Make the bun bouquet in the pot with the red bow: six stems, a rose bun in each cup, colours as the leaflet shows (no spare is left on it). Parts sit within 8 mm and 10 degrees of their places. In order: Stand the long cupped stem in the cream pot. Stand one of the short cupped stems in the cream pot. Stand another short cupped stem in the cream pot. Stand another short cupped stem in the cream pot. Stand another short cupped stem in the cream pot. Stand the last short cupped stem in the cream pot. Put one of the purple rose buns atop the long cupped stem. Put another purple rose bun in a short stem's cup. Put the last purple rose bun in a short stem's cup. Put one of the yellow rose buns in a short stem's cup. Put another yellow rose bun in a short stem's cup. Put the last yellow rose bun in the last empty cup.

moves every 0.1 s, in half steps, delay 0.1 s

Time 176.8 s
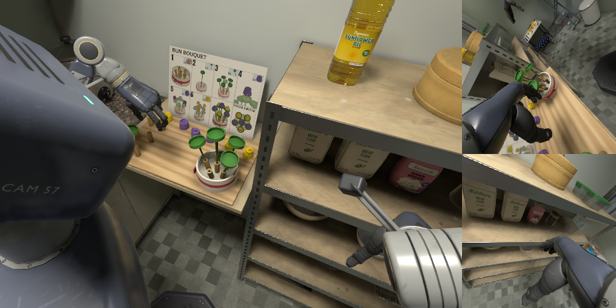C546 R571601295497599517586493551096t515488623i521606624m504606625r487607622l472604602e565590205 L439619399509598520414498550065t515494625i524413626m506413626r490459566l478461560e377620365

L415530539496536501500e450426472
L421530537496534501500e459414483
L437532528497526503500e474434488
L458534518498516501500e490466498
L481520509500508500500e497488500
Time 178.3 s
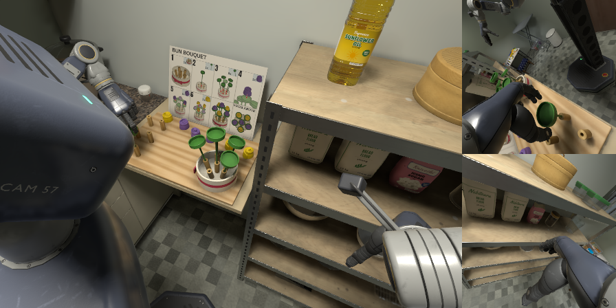C546 R571601295497599517586493551096t515488623i521606624m504606625r487607622l472604602e565590205 L418634409513599512433500574061t515490625i524414625m506415626r490460565l479461559e367602359

L499518498t500495500i500506500m500507500r500500501l500500501
L500508497t500500499i500504501m500504500
Lt500496500i500503500m500502500r500501500l500499500
Lt500491499i500504499m500503499r500500497l501500497
Lt501487499i499506499m500506499l501500497
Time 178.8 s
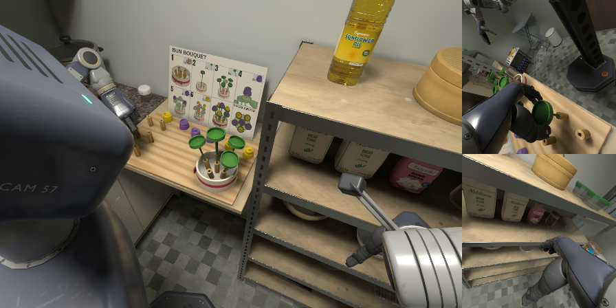C546 R571601295497599517586493551096t515488623i521606624m504606625r487607622l472604602e565590205 L418637409513598512433500574053t515487624i524419626m506419626r490460566l479461559e367604359

Lt501490499r500500497l501500497
Lt501489499i499507500m500507499r500500497l501500497
L499496498
L499480498r500500497l500500498
L499460498l500500498
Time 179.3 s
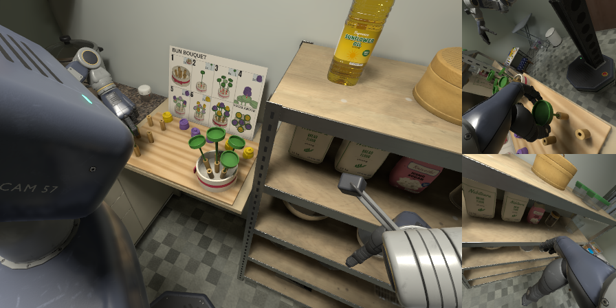C546 R571601295498599517586493551096t515488623i521606624m504606625r487607622l472604602e565590205 L418635409513599512433500574050t515486624i523420626m506421625r490460560l479461554e367603359

L500450497i500506499r500499497l500500498
L500448497e501470510
L499452498e500472506
L497460497t500488499r500499499l500499499e501474507
L499478496
